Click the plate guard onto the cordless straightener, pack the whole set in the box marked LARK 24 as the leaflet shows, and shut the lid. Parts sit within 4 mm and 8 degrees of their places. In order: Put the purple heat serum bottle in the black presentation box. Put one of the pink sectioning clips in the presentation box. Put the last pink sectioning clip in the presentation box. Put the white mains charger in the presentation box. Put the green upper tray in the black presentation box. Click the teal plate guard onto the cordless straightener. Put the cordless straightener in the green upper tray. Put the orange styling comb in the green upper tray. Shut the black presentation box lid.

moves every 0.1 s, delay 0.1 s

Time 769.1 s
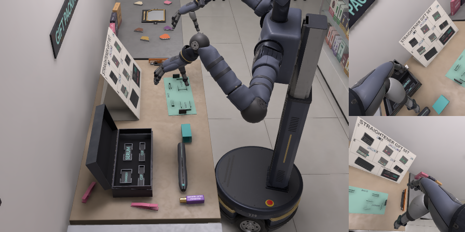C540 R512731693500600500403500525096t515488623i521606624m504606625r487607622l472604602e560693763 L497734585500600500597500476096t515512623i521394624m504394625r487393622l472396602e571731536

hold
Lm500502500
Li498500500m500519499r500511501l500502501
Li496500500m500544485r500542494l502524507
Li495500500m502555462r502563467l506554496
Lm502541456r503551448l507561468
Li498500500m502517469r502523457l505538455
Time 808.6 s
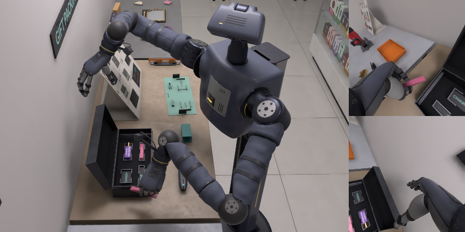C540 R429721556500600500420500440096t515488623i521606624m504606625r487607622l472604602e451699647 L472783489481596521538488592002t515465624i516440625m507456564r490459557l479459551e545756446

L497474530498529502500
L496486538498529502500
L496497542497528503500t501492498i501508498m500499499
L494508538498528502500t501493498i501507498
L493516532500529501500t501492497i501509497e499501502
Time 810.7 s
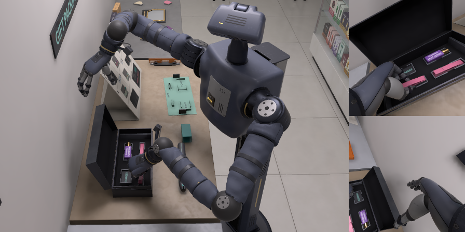C540 R429721555500600500420500440096t515488623i521606624m504606625r487607622l472604602e451699647 L466798522506597525600492505003t516465624i516440625m507455563r490457556l478458551e540755448

L501502499503499499500
L501504499504500500500
L500505499503500500500
L500505498
L500504499
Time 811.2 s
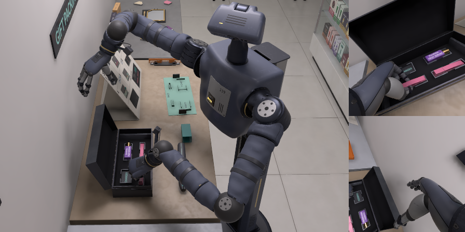C540 R429721555500600500420500440096t515488623i521606624m504606625r487607622l472604602e451699647 L466800521507595529599491506003t516465624i516440625m507455563r490457556l478458551e542756448

L500505500499500500500
L500505500497500500500
L501504501496500500500
L500503501496500500500
L500502501497500500500
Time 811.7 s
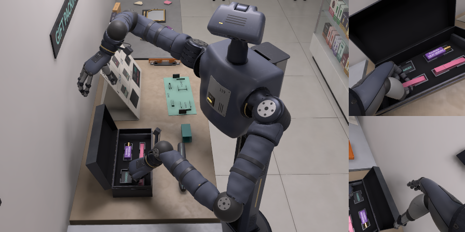C540 R429721556500600500420500440096t515488623i521606624m504606625r487607622l472604602e451699647 L466802521507597525599491506003t516465624i516440625m507455563r490457556l478458551e541757449

L500501501
L500501500
hold
hold
L499500500t500497499i500504499
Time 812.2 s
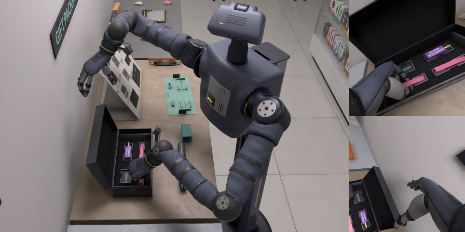C540 R429721555500600500420500440096t515488623i521606624m504606625r487607622l472604602e451699647 L466802521507597523599492506003t516465624i516441625m507455563r490457556l478458551e540757449

L499499500t500499500i500500501
Lt500501500i500498500
Lt500503500i500497500
Lt500503500i500497499
hold
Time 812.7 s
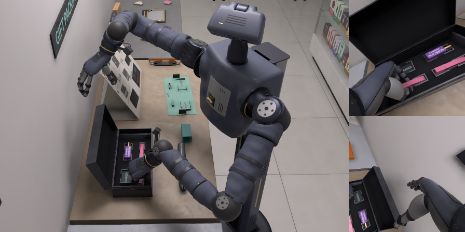C540 R429721555500600500420500440096t515488623i521606624m504606625r487607622l472604602e451699647 L466802521507597523599491506007t516468624i516438626m507455563r490457556l478458551e540757449

Lt500502500i500498500m500501505r500502504l500502504
Li499499500m500501504l500501503
Li499499500m500500505r500502507l501502506
Lm500500503r500500504l500501503
Lt500501500m500502505r500500502l500500503
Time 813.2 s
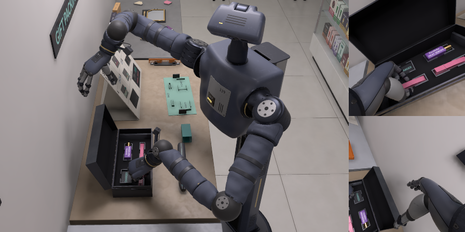C540 R429721556500600500420500440096t515488623i521606624m504606625r487607622l472604602e451699647 L466802521507597523599491506010t515470624i515435625m507455567r490459562l479460556e540757449

Ri499500500m500493500r500499500 Lm499502504r500500502l500500502
Ri497500500m500467494r500480501l501492504 Lm499500505
Ri495500500m501445473r501448487l503463506 Lm500500502r500500502
Ri495500500m502450457r502438457l507439486 Lm500499502r500500502l500500501
Rm502473461r502459447l506447460
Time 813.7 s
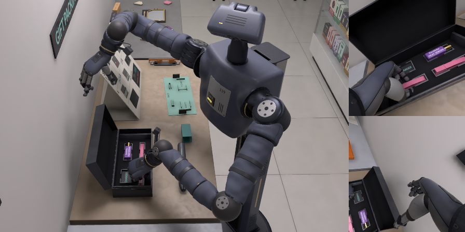C540 R429721555500600500420500440079t515488623i517605624m504560609r488567616l474579609e451699647 L466802521507597523599491506010t515471624i515435625m506457573r490459564l478460558e540757449

Rm501492479r502486461l505474456 Lr500501501
Rm500498493r501499488l501496474 Ll501500501
Rm500499494r500500498l500500492
Rt500501500i500498501r500500497l500501495
R497502508498500499500t500509502i500485502 L500494500
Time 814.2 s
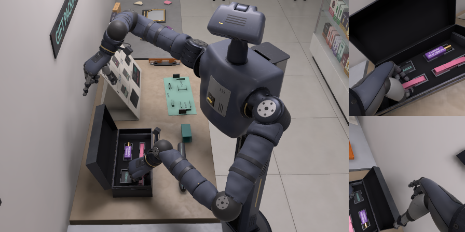C540 R429721556500600500420500440072t515488623i515605624m506544576r490540569l479538563e451699647 L466802521507597523599491506010t515471624i515435625m506457574r490460566l479461560e540757449

R493505520496499497500t500513501i500483501 L500485500
R489512532493500495500t500515501i500487500l500500499 L502475496499499500500
R485521541491503493500t500511500i500492500 L505468489498498500500e499482488
R483533541491507494500t500507500i500499500 L509463478498497501500e506477482
R484543535492511495500t500509500i501488500m500500499r500501499l500500499 L514461467497495501500
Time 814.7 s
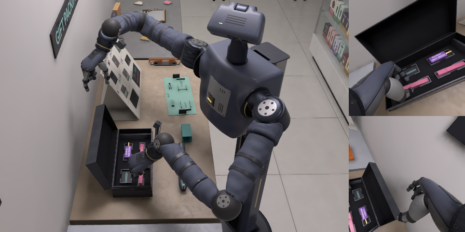C540 R424728570508599489418500443045t515505625i515586625m506543574r490540566l479539560e460706660 L467790518506597522599492509010t515471624i515435625m506457574r490460566l479460560e539752447

R488551527495515497500t500503500i500498500m500500501r500501500l501500500 L518462458496494501500
R492555522498518499500t500507500i500492500m501500500l500500499 L519465454496493501500
R497557517500520500500t499500500i500503500m500500501r500500501l501500500 L520468453496493502500
R500559513502521501500t500499500i500503500 L521470452495493504500
R502560509504520501500t500498500 L521473451494492504500e543477481
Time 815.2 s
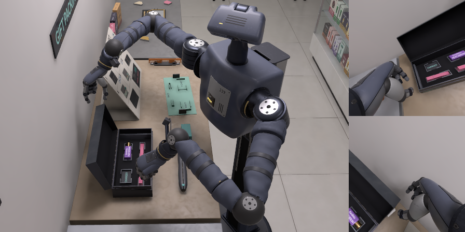C540 R419757583506598481404500471035t515512625i515580626m506543574r490541566l479539559e474713672 L477771494499599515598498522010t515471624i515435625m506457574r490460566l479460560e553740434

R504560506505518501500 L521476450494492504500e546476484
R503557504504514501500 L521479448494492502500
R502551502502508501500 L521483447494491500500
R501542501501504501500 L520487450495491498500
R500533501501502500500 L518491453496492496500
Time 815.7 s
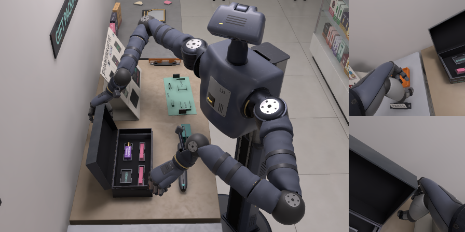C540 R420788586501599486400500496038t515511625i515583626m506543575r490540566l479539559e469717669 L488759466493600503593505537010t515471624i515435625m506457574r490460566l479460560e578728427

R500520500 L515494460498494495500
R500508500 L511497469499495495500
R500502500 L506498482499497497500
L502499493
hold
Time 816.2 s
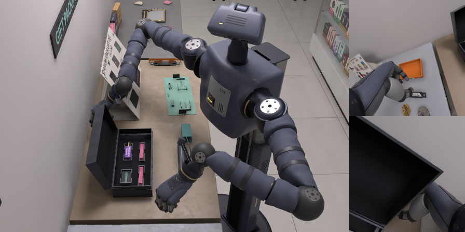C540 R420795586501599486400500497038t515511625i515583626m506543575r490540566l479539559e466719666 L495757449500600500589500545010t515471624i515435625m506457574r490460566l479460560e589724427

hold
hold
R500500500
R500501499499500500500
R501503499498500500500
R501504498497500500500
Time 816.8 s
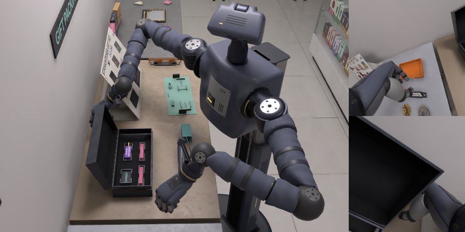C540 R420796585501599485400500497038t515511625i515583626m506543575r490540566l479539559e466719666 L495757449500600500589500545010t515471624i515435625m506457574r490460566l479460560e590724427

R500504498496500500500
R500504498496500500500
R501504498497500500500
R501505497497500500500
R500505497497500500500
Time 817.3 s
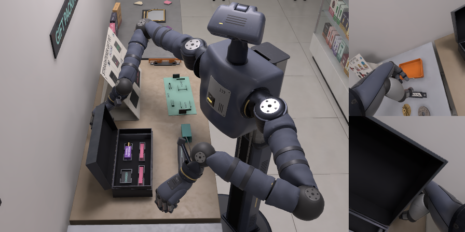C540 R420798584501598479400500497038t515511625i515583626m506543575r490540566l479539559e466719667 L495757449500600500589500545010t515471624i515435625m506457574r490460566l479460560e590724427

R500504497497500500500
R500504497497500500500
R500505498498500500500
R501505498498500500500
R501504498
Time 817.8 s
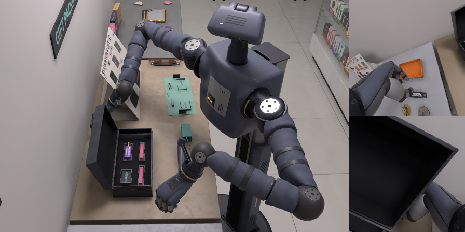C540 R420801582501597474400500497038t515511625i515583626m506543575r490540566l479539559e466720666 L495757449500600500589500545010t515471624i515435625m506457574r490460566l479460560e590724427

R500503498499500500500
R500503499499500500500
hold
hold
Rt500501500i500499500
Rt500509500i500491500
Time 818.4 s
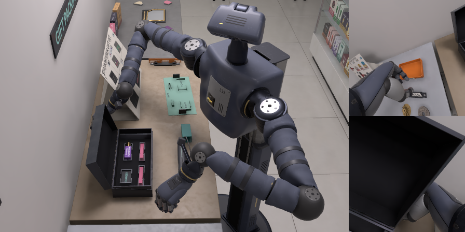C540 R421802582501596473400500497038t515511625i515583626m506543575r490540566l479539559e465720666 L495757449500600500589500545010t515471624i515435625m506457574r490460566l479460560e590724427

Rt500512500i500488500
Rt500502500i500498500
Rt500506499i500495499m500500498r500500498l500500499
Rt501511498i501489498m500500497r500500497l500500497
Rt501514498i501487498m500500497
Rt501515497i502485497m500500497r500500497l500500497
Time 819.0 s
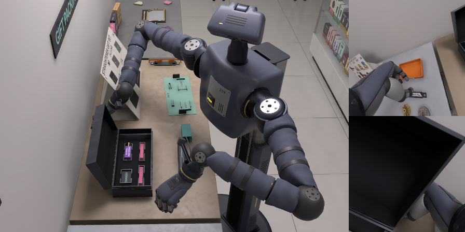C540 R421802582501596473400500497028t515517624i515577625m506543572r490540564l479539557e465720666 L495757449500600500589500545010t515471624i515435625m506457574r490460566l479460560e590724427

Rm500500497r500500497
Rm500500497l501501498
Ri501485498m500500497r500500497l501501498
hold
R500500501501500500500m500500497r500500497l500500498
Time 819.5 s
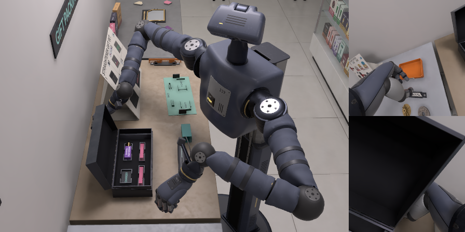C540 R421802582501596473400500497027t515518624i516576625m506543568r491540560l479540554e465720666 L495757449500600500589500545010t515471624i515435625m506457574r490460566l479460560e590724427

R500500503504500500500
R500500506508500501500m501500497r499501498l500500498e495497497
R500500509510500501500
R500500510512500500500
R502500511513500500500m500501499r500501499l500501499
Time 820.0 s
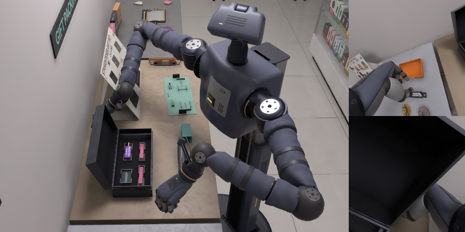C540 R420802585500599485400499496027t515518624i515576625m507543564r490541557l479540552e464720665 L495757449500600500589500545010t515471624i515435625m506457574r490460566l479460560e590724427

R504500511513500500500
R506501510513500500500
R510501508512500500500m500501499r500501499l500501500
R514501506510500500500
R517500504507500500500
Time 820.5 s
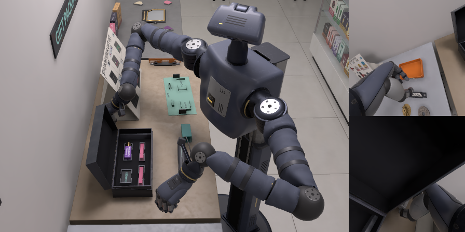C540 R424802591499600508400500496028t515518624i515576625m507545563r490542556l478542551e461720662 L495757449500600500589500545010t515471624i515435625m506457574r490460566l479460560e589724427

R519499503504501500500
R518497502503500500500
R516494502
R512493501
R509494500
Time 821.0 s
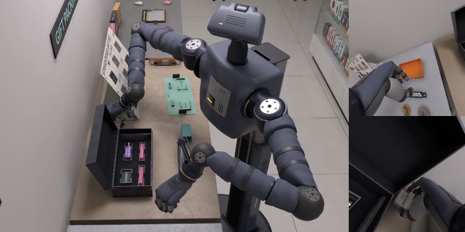C540 R433800593499599514400499496028t515518624i515576626m507545562r490542556l478542551e461721662 L495757449500600500589500545010t515471624i515435625m506457574r490460566l479460560e589724427

R505496500
R502498500
R501499500
hold
hold
R504495500499497498500
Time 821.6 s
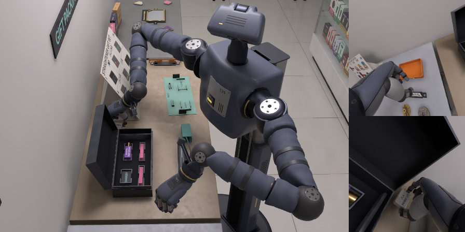C540 R435799593499599514400500496028t515518624i515576626m507545562r490542556l478542551e462720663 L495757449500600500589500545010t515471624i515435625m506457574r490460566l479460560e589724427

R509490499498493496500
R513484499498488493500
R518479498497484490500
R523474497497480488500
R525471494498477487500
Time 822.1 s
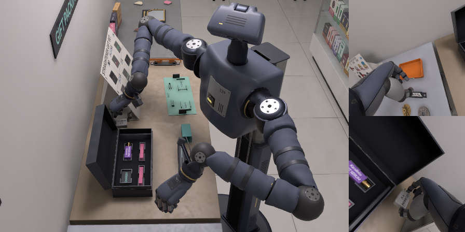C540 R441792592507599511403509479028t515518624i515576626m507545562r490542556l478542551e469717669 L495757449500600500589500545010t515471624i515435625m506457574r490460566l479460560e589724427

R524473486499474488500
R520479478499472491500
R513489468498471496500
R506498459496470500500
R500506451494471503500
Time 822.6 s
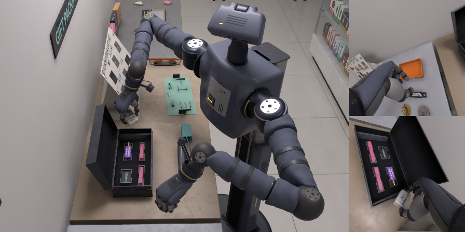C540 R453780583517597516427523436028t515518624i515576626m507545562r490542556l478542551e471715671 L495757449500600500589500545010t515471624i515435625m506457574r490460566l479460560e589724427

R497511447492472506500e464504465
R496512444492472507500
R496511443494472507500
R498511441495471506500
R500510440496471507500
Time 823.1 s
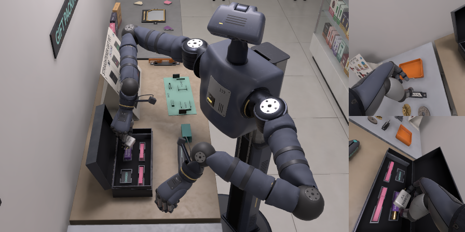C540 R451786551499600509475509404028t515518624i515576626m507545562r490542556l478542551e452718651 L495757449500600500589500545010t515471624i515435625m506457574r490460566l479460560e589724427

R500510444497473507500
R500512451497477506500e481497449
R500515465497484504500e486484458
R500516479498490503500e490479467
R500511492e496488482 Le500497500
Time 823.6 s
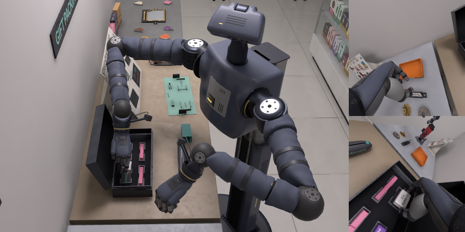C540 R451793525487599502516504401028t515518624i515576626m507545562r490542556l478542551e440717623 L495757449500600500589500545010t515471624i515435625m506457574r490460566l479460560e589724427

R500504499
hold
R499501501
hold
hold
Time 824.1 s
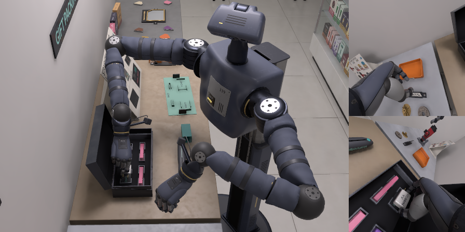C540 R450795524486599501518503402028t515518624i515576626m507545562r490542556l478542551e439714619 L495757449500600500589500545010t515471624i515435625m506457574r490460566l479460560e590723427

hold
R501501500500499500500
R501502501
R500504501
R500505500499500500500
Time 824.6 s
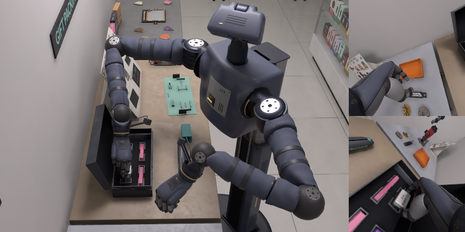C540 R451795524486599501519503402028t515518624i515576626m507545562r490542556l478542551e439715619 L495757449500600500589500545010t515471624i515435625m506457574r490460566l479460560e590723427

R500505500
R500505500
R500505500
R500505500
R499505500
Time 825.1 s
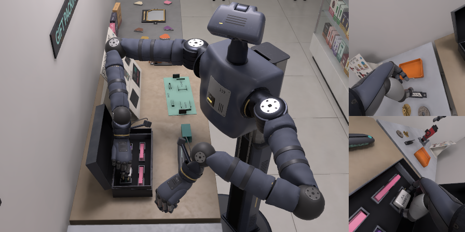C540 R451799524486599500519502402028t515518624i515576626m507545562r490542556l478542551e439717619 L495757449500600500589500545010t515471624i515435625m506457574r490460566l479460560e590723427

R499505500
R499504500
R499504501
hold
hold
R499504501
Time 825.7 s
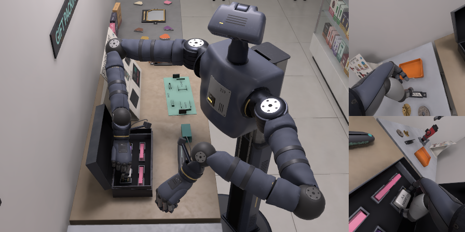C540 R450800524486599499519502402028t515518624i515576626m507545562r490542556l478542551e439718618 L495757449500600500589500545010t515471624i515435625m506457574r490460566l479460560e590723427

R500504501
hold
R501504501
R501505501
R500506502
R500507502 L500500500
R499508501
R498508501
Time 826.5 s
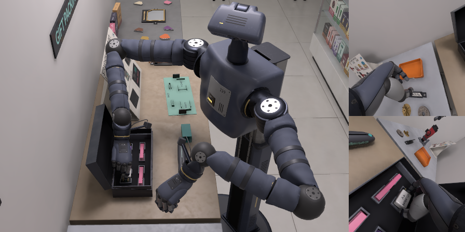C540 R450800524486599499519502402028t514518624i515576625m507545562r490542556l478542551e439718619 L495757449500600500589500545010t515471624i515435625m506457574r490460566l479460560e590723427

R498508502
R498509502
hold
R499500500500500500500
hold
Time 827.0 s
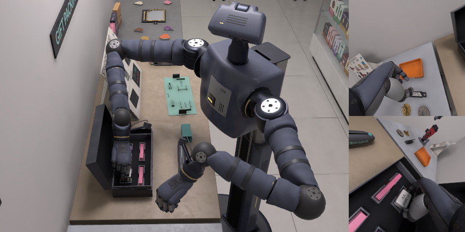C540 R450801523486599499519501402028t515517624i515576625m507545562r490542556l478542551e439718618 L495757449500600500589500545010t515471624i515435625m506457574r490460566l479460560e590723427

hold
hold
hold
hold
hold
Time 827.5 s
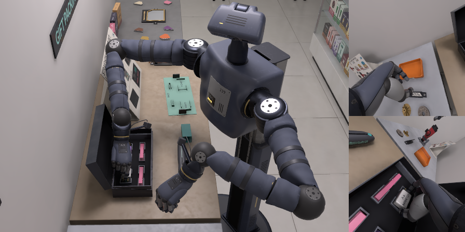C540 R450800523486599499519501402028t515517624i515576625m507545562r490542556l478542551e439718619 L495757449500600500589500545010t515471624i515435625m506457574r490460566l479460560e590723427

R500500500
R500499500
R501499501
R502499501
R502500501
R501501501
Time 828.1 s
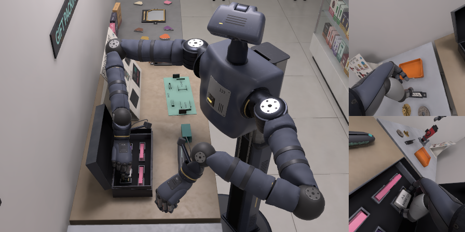C540 R451800524486599499519501402028t515517624i515576626m507545562r490542556l478542551e439718619 L495757449500600500589500545010t515471624i515435625m506457574r490460566l479460560e590723427

R500502500500500498500e499495498
R499502500500500497500e498489494
R500502499500500497500e498484490 Le500499500
R499502500501500497500e498481488 Le501496500
R499502500500500497500e499485488
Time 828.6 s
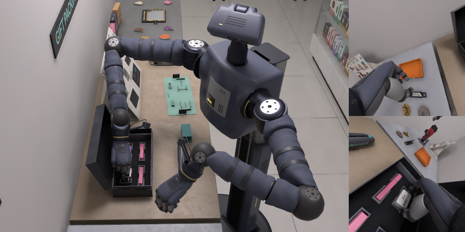C540 R451801524490600499519501402028t515517624i515575625m507545562r490542556l478542551e438714617 L495757449500600500589500545010t515471624i515435625m506457574r490460566l479460560e590723427

R499502500500500498500e499489493
Re500495496 Le501500500
hold
hold
hold
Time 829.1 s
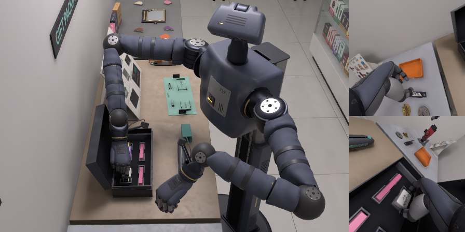C540 R450801524493600499519500402028t515517624i515576625m507545562r490542556l478542551e438709613 L495757449500600500589500545010t515471624i515435625m506457574r490460566l479460560e590723427

Rt501511499i501489498
R500499501t500504500i500496500
Rt500499500i500501500
R500500500t500498500i500502500
Rt500497500i500503500
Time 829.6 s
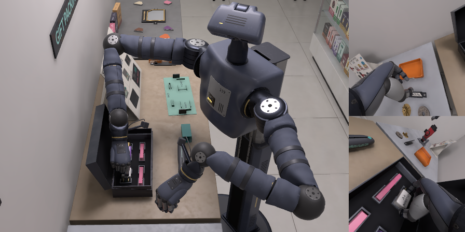C540 R450801524493600499519500402030t515516624i515577626m507545562r490542556l478542551e438709613 L495757449500600500589500545010t515471624i515435625m506457574r490460566l479460560e590723427

Rt500496500i500503500
Rt500497500i500503500
Rt500499500m500500501r500500501
Rm500499505r500498503l500500503
Rm500499506r500498506l501498505
R500498500m500500506r500499504l501498506
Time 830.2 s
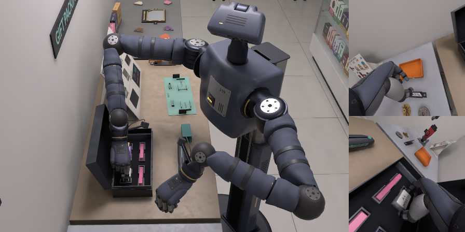C540 R450801524493600499519500402036t515512624i515581626m507545564r490542557l478542552e438709613 L495757449500600500589500545010t515471624i515435625m506457574r490460566l479460560e590723427

R500490500m499500506l500499503e501490500
R500480501500502500500m499499505r500500502l500500502e502480502
R499469505501509500500m500499504l500500502e504480512
R498462511501516499500r500500502
R497461515501523498500m500500501r500500502
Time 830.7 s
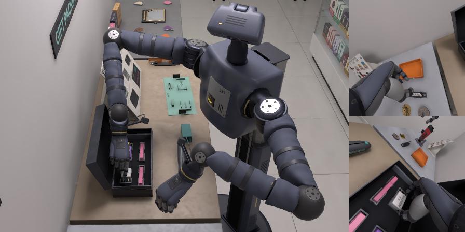C540 R450793525492600500513501401035t515512624i515581626m506543573r490540563l478540558e439703616 L495757449500600500589500545010t515471624i515435625m506457574r490460566l479460560e590723427

R496463517502527498500r500500502l500499501
R495466518502529498500r500500502
R495468518501529498500
R496469518500529498500r500500501
R496471518500529498500l501500500e507487511
